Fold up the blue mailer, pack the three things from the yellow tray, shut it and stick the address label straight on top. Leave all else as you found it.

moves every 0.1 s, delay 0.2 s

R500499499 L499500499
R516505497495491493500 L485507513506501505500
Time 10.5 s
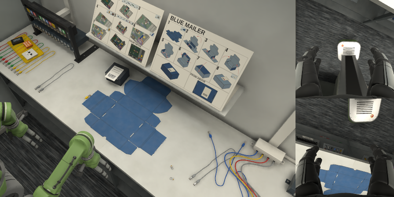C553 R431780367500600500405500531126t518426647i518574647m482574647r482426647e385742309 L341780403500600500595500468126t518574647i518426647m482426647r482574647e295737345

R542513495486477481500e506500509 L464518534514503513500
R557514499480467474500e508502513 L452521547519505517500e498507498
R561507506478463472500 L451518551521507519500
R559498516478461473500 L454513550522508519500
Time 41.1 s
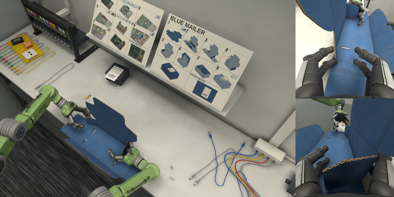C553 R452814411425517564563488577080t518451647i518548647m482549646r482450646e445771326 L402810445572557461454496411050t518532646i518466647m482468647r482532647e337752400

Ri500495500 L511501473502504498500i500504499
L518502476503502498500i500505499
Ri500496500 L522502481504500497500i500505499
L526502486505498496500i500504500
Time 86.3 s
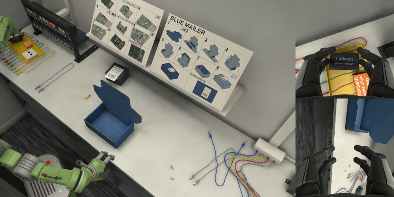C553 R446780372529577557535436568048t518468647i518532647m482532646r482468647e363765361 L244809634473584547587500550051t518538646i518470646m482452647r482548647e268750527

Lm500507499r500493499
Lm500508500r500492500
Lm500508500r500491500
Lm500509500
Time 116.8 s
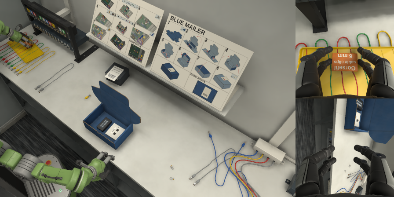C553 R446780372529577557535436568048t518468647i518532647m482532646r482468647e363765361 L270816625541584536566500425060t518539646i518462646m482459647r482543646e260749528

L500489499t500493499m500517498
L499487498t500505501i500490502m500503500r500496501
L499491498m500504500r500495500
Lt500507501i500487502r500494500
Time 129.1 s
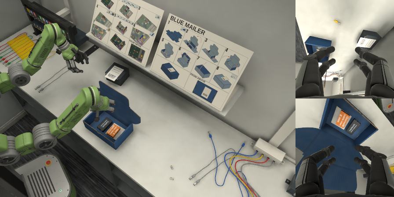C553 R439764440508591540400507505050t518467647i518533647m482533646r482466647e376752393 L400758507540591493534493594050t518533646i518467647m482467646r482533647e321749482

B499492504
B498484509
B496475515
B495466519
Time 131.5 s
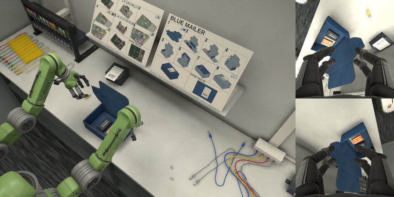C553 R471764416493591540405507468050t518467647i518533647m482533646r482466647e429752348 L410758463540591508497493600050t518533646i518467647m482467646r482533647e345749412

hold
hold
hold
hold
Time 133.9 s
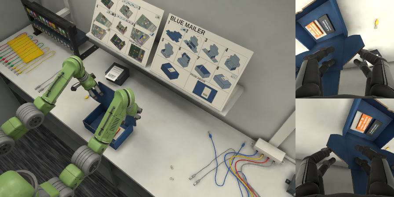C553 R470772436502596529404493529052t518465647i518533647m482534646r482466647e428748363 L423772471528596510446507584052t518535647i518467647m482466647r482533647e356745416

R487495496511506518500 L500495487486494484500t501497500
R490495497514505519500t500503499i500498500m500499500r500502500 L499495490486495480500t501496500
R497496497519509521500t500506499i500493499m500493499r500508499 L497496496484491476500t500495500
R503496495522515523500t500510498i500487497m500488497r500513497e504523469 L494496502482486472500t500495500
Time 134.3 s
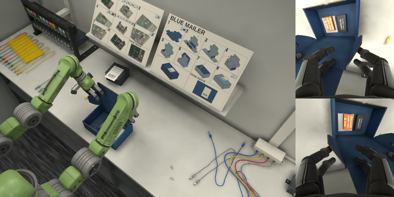C553 R465771435488593535417471547053t518464647i518533647m482533647r482466647e429748358 L424771466537593498431529567053t518536647i518467647m482467646r482533647e352746416

R506497493523521527500t500503500i500502500m500502500r500498500e497530466 L491497505481479470500t500495500e481521498
R507498493522524529500 L490498505480475472500t500496499
R508500493515522528500 L490501505479476478500
R508503493508518526500 L491504505478480485500
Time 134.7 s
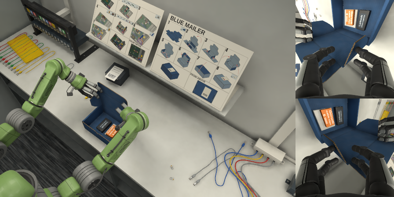C553 R465769434470571563441434546041t518468646i518525645m482526645r482475645e430758346 L423769466569571487440567544051t519534647i518467647m482467646r482533647e338756414

R508505496504516525500m500503500 L493505507479483489500
R508506497503515526500m500501500 L494506507478484490500t500499500
R507507497501514526500t501500501 L495506506476486492500
R506507497498513526500m500499500 L496507505474487494500t499500500
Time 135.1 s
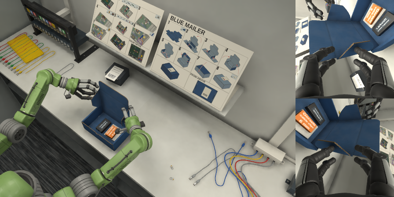C553 R469768432470543585493410543050t518466646i518533646m482534647r482467647e427766337 L420769469590544496456590496048t519531646i518467647m482467646r482533647e330765406

R505507498497513526500 L496507505473488494500t500501500
R505507498495512527500 L496508505471489495500t500501500
R505510500488508535500 L498510506463492500500e504502514
R505513503482502542500 L501513506455498505500t500501500e510492530
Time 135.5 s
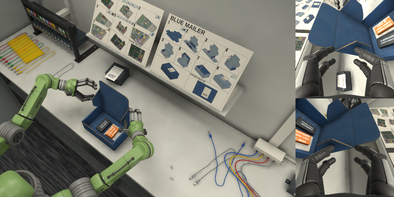C553 R472771431473534590531415541051t519466647i518533646m482534647r482467647e425768334 L418771471594535500468585459048t518531646i518467647m482467646r482533647e327767404

R503514506480493538500t500501499 L505514505458507508500
R500512508482486530500e546467531 L507512503465514508500t500502501
R496509508485483522500 L508510498474517508500
R493505508488482515500t500499500 L510505495483518508500
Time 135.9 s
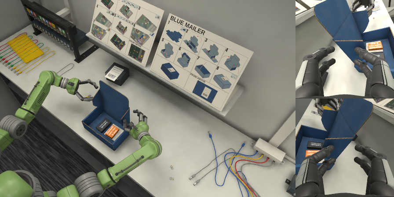C553 R474777432457535583573459555050t519467647i518533646m482534647r482466647e435759340 L419777474592534482468541415049t518532646i518467647m482467646r482533647e330763415

R489500507491485508500t500501500i500498500m500497500r500503500 L510500492490515506500t500498500i500503500m500503500r500496500
R487498506496492502500t500508499i500489498m500489498r500511498 L508498490496508503500t500492498i500512498m500512498r500488498
R487497505499497500500t500513498i500482496m500482496r500518496 L507498489500503501500t500486496i500519495m500519495r500481495
R487498505t500519495i500474492m500474492r500526492 L507498490501501500500t500481494i500527491m500526491r500474491
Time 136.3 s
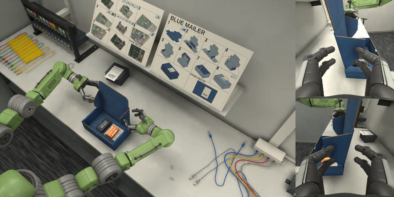C553 R472780435431533564565488575050t519467646i518533646m482533647r482466647e451744353 L422780472581534452446512417050t518533647i518467647m482467646r482533647e340748433

R490498507t500514496i500482495m500482495r500518495 L509498493500500500500t500485496i500521493m500519494r500481493
R492500509499501500500t500512496i500484495m500487495r500513495 L511500495499499500500t500488497i500515495r500488496
R493501509498502501500t500507498i500492498m500496499r500505499 L510501496498498501500t500489498i500512498m500510499r500487497
R493501508497502502500t500508499i500495500m500497501r500504500 L509501497497498502500t500495500i500505501m500504501r500492500
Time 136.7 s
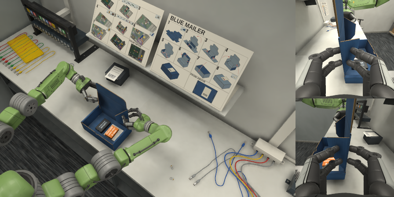C553 R466780438427534560561490579016t519482643i518514642m482510641r482490641e450744356 L426780468578534447441509420014t518517643i518487641m482489640r482511641e343747433

R494501506497502503500i500497501r500505500 L507501496497498502500t500496500i500508499m500507499r500491499
R494501505497503503500t500506500i500495500m500494500r500509498 L507501496497497502500t500499501i500505499m500504499r500496500
R496501504497504502500t500506500i500491498m500489497r500511497 L506502496497497502500t500496499i500510495m500510495r500492497
R497501504498503502500t500506499i500489497m500486495r500512496 L506502496498498501500i500508496m500509496r500493497
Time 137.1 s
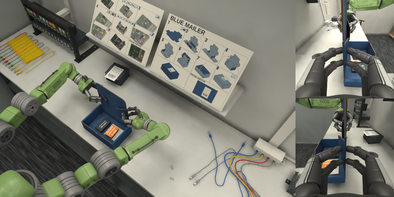C553 R465781441428534560563496578005t519488642i518509642m482509641r482492641e449744357 L429781468578534447443504418003t518511642i518491642m482491642r482508641e344747433

R496502505t500507498i500488496m500484493r500513495 L507503496498499501500t501494497i500511495m500512494r500491496
R495502507t500508497i500487495m500483492r500514494 L508503496i500511495r500490496
R494502507i500486494m500482492r500515493 L508503495m500511495
Rt500509496i500485493m500485494r500513495 Lm500510496
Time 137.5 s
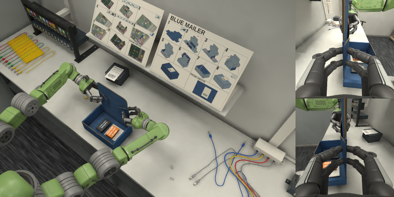C553 R465781442429534562566500575002t518490643i518508643m482509642r482493641e449744357 L431781468579534449445500416002t518511643i518492641m482492641r482508641e345747433

Lt500495498
hold
hold
R491503501504499497500e492513498 L504503491505501496500e500514491
R488504497510498492500 L501504486511502493500
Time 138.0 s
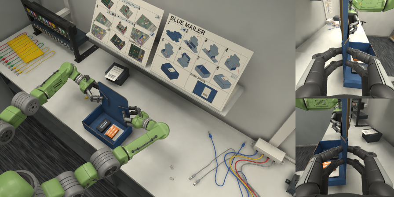C553 R465781443429535562566500575001t518491643i518508643m482508643r482493641e449744358 L431781469579534449446500416002t519510642i518492641m482492641r482508640e345746434

R484506491516495486500 L496506481518505489500
R482509487520492482500 L493509478523508486500
R482512487522489478500 L492513478527511485500
R484515488522488476500 L493515480529512486500
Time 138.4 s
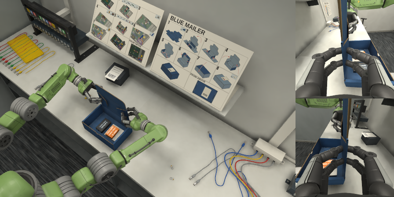C553 R463781440431535564562482576001t519491643i518509643m482508643r482492642e445751353 L429781466580534451444517419002t518510642i518491641m482492641r482508641e342753428

R486516490519488476500 L495517484529512488500
R488515491516489477500t500507497i500489495m500489495r500511495 L496515486527511491500
R490512493512491481500t500503499i500497499m500496499r500504499 L496512488522509494500t500494498i500510497
R493510492509493485500t500501499i500501500m500501500r500500499 L497508490517507496500i500509497r500488495
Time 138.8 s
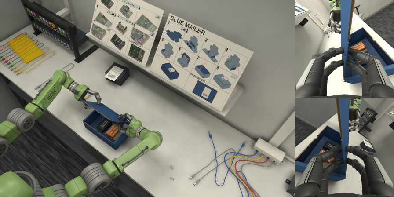C553 R458785434433537564541446573001t519490643i518508642m482507642r482492642e438761347 L424785459580537453441554440002t518510642i518492641m482492641r482509641e337763420

R499508490507495489500t500500499i500502500r500500499 L499506492513505497500t500493497m500508497
R506507487505496491500t500501499i500500501r500502499 L500504494510503497500r500487494
R514507483504497492500t500500499i500500501r500501499 L498503496509503498500r500486493
R520506479503498493500t500499500i500501500m500502500r500499500 L497503497509503499500
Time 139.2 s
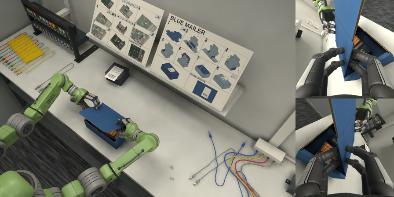C553 R456790430436544563516427566003t519489644i518509642m482508643r482490643e434765344 L422790456578544456440573466002t518511643i518493641m482493641r482510642e336768416

R523505477503498494500t500490501i500508500m500511501r500490502 L497503497510502499500
R522501477501499495500t500493502i500506501m500508502r500493503 L496503497511503499500
R511484482492505498500t500489502i500512502m500512503r500488503 L496505496513503499500r500484492
R498468488482511502500t500488501i500514502m500514502r500485502 L496506497514503499500m500506497
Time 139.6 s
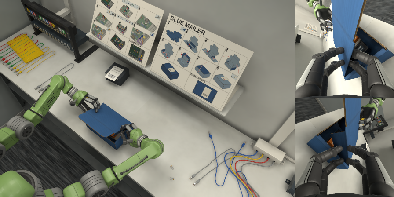C553 R464793421439548564504422562011t519486644i518513644m482512643r482488643e436766341 L422792455578548459441579480003t518511643i518492642m482494641r482511643e335770413

R492463491477514504500t500489501m500513501 L496504497512503499500r500483491
R489469492475515505500t500498501i500503501m500504501r500496501 L497502498510502499500
R482478498474515506500t500497501i500504501m500505501r500495501 L498503499m500505498r500483491
R472484506473515506500t500492500i500508500m500509500r500491500 Lr500483490
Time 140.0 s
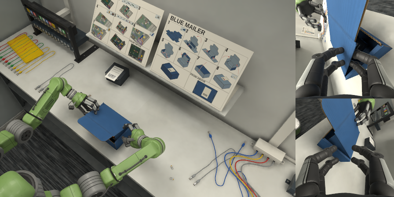C553 R467783415447560560514437576040t519472646i518528646m482527646r482473646e434759339 L421794453577553465442582497004t518511643i518491642m482494641r482512644e334772409

R456488517472516506500t500488500i500511500m500511500r500488500
R441490527471518506500m500509500
R428492536470519506500
R424496538471518506500i500503500 L498501499r500482489
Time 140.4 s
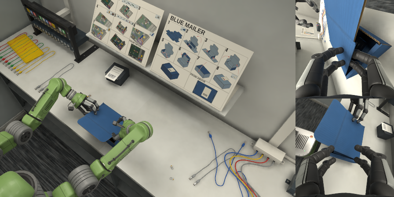C553 R455776417453577544538473588054t519464647i518535647m482535646r482465646e427749342 L421794453577554466443582500005t518511643i518490642m482495641r482512644e333773409

R448504522482512502500t500498500i500503500m500503500r500497500 Li500513495
R477513502495504498500t500498500i500503500 Lm500504498
R494517493502500497500t500496500i500504500m500504500r500496500 L499501499500500502500
R497517493502500497500t500498500r500498500 L500501498497500504500
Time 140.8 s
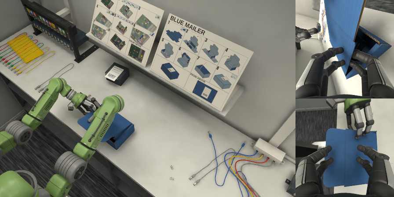C553 R428775430455586524558508581063t519460647i518539646m482539647r482460646e415741352 L420794453577554466443582500005t518511643i518490642m482495641r482512644e334773409

R498517496503500496500t500497500i500503500m500503500r500497500 L500500499493500505500m500504499
R500517499504500495500r500497500 L501498501489499506500i500512496r500482489
R502513503504500494500r500497501 L502495502485498506500t500495497i500506498m500501501r500486491
R505509507504500494500i500501500m500501500 L502493503483497505500t500491495i500505498m500504499r500484489
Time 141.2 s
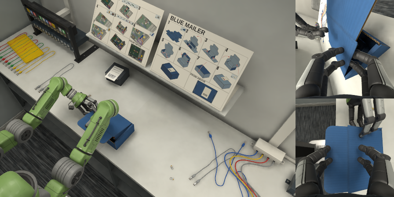C553 R425783428461589525560503580070t519457647i518543646m482543647r482457646e412747348 L420795453575555463439579495004t518512643i518491642m482494641r482511644e335771411

R508505511503500494500 L503491503482495505500t500488494i500502499m500506498r500483489
R510503514501500495500r500504501 L503490503483495505500i500501500m500510497r500485491
R511503515501500496500 L502492502488496503500t501487494m500513495r500487493
R512506516503500497500r500507500 L501495501493497501500
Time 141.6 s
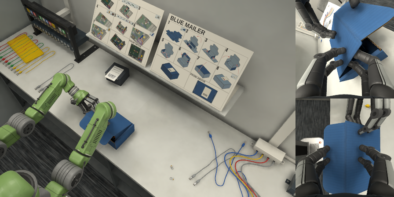C553 R427787432469590529560495580073t519455647i518544646m482544647r482450647e411751348 L421793455572551454434570474003t518515645i518496641m482489642r482508642e337766416

R512506515504500497500r500509500 L500498499498499500500
R511505514505500497500r500511500 L500499498501500499500i500503499m500515494r500489494
R508505509505500497500r500511500 L499501496506502498500
R504506504505500497500r500512500 L497503495512503496500
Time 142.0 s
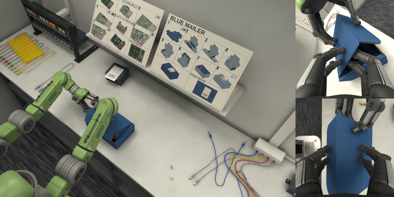C553 R432788438472591530560492580073t519455647i518545646m482545647r482449646e414751354 L422791456574547451434566463003t518513644i518494641m482488643r482507641e338764418

R500508500505500497500 L496505494517504495500t500491495i500507498m500512495
R497510496505500497500r500510500 L496507493520505495500i500508497r500487493
R495510494502501499500 L496507494521505496500t500493496r500486492
R495509493499501501500r500509500 L496507495519504496500t500495497i500508497m500507497r500488494
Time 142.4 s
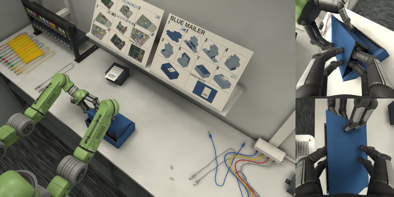C553 R435791441476591535559484579074t519454647i518545646m482545647r482454646e413754353 L421792455575550457437574477003t519510643i518491642m482491642r482509642e336767415

R495503493497500500500 L497505496512503497500t500498499i500504499m500502499r500495498
R495498493497500499500 L495502498506501498500t500501500i500501500m500498501r500498499
R497496495497501500500m500493500r500508500 L489500501t500502501i500501500m500496501r500499499
Rm500492500e505517510 L482500502t500501500i500503499m500498500r500498498e493508499
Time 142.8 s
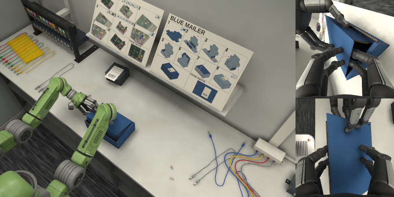C553 R432794438478591535559484579073t519455647i518545646m482551646r482456646e411757350 L420795454576554465442581498005t519510643i518489643m482494642r482512644e334772409

R500499501497500502500m500491500r500506500 L474498503t500501500i500503498m500498500r500499499
R501501502496500503500m500491500 L469497504t500501500i500503498m500498500r500501500
R501504503494500502500m500491500r500505500 L465496505t500507502i500495500m500490502r500508502
R501509502492500501500m500491501 L465496505t500510503i500491502m500488503r500511503
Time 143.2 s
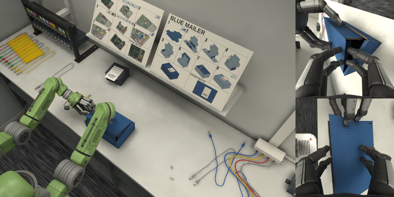C553 R432793437478592532560487579073t519455647i518545646m482549646r482457647e411755351 L413794455577554466442582499010t519512643i518486644m482491642r482511642e330775408

R502511502491500503500m500491501 L473493505t500509502i500490503m500488503r500511503
R503512503491500506500 L481490505t500506501i500493502r500508502
R504510504493500506500m500491501 L486489504t500504501i500496501m500495501
R503509503495500504500 L488489503m500497501r500503501
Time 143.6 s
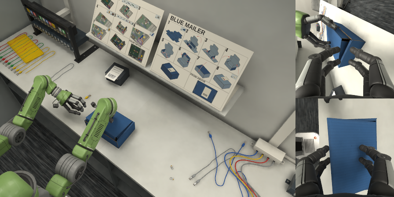C553 R432795439476594524560495580074t519454647i518545646m482547646r482454647e414752356 L399792457577554467442582500025t519521646i518479645m482480645r482520645e325774407

R502504501497500502500r500500499 L492492501
Rm500500501r500495500
Rm500502502
Rm500503501r500496500
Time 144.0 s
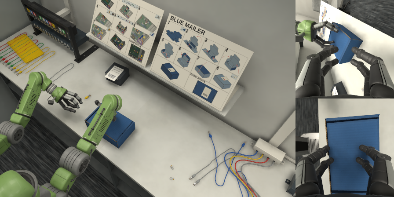C553 R434797441471594517560504580073t519455647i518545646m482538646r482461647e417748361 L394788459577554466442582500032t519525646i518476646m482475646r482524646e323772408

Rm500504501
Rm500505501
Rm500506501
Rm500507501 L501499499
Rm500508501
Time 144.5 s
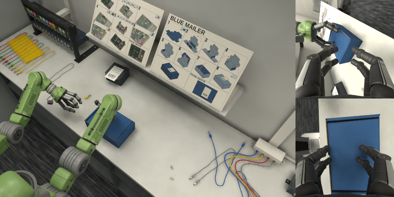C553 R433797440471594517560504580073t519455647i518545646m482539647r482456647e417748361 L394788459577554466442582500033t519525646i518476646m482475646r482525647e323772408

Rm500509501
Rm500510501
Rm500511501
R500498498m500512500 L507501510502492499500t500495500i500504501m500505500r500495500
R500488498m500513500 L519504528504479497500
R504479499499504502500t500506500i500494500m500492500r500506500 L527506541507469496500r500495500
R511476497498511503500t500511500i500489500m500490500r500511500 L529506545509464496500t500497499i500505499m500505499r500495499
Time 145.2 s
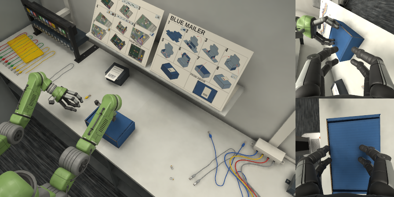C553 R433796440471594516560505580073t519455647i518545646m482548647r482455646e417748361 L396788462580554474443582496029t519523647i518477647m482477646r482523647e323773408

R523477494494522506500t500512500i500488500r500512500 L529506545509462496500t500490497i500516495m500515495r500485495
R538479492490536509500t500512500i500488500m500491499r500512500 L529507545509461496500t500498499i500504498m500503499r500497499
R545482491489542510500t500512500i500488500m500488499r500512500 L526506540509465496500t500502501i500498501m500498501r500502501
R542488492490540510500t500512500i500488500m500488500r500512500 L521503531508473496500
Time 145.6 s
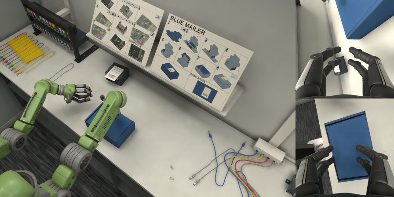C553 R438788439469593517573511568056t519464647i518536647m482541647r482464647e420741362 L408791481585551516452586480018t519517646i518483646m482483645r482517646e325780402

R537491493491536509500t500511500i500488500m500488500r500512500 L516502524506478497500r500505502
R535492493491535508500t500505500i500495500m500488500r500505500 L514503522505480498500
R526493494493527505500t500504500i500495500m500490500r500505500 L516503525505479497500
R512496496497513502500t500509497i500489496m500489497r500511496 L520504531506476497500
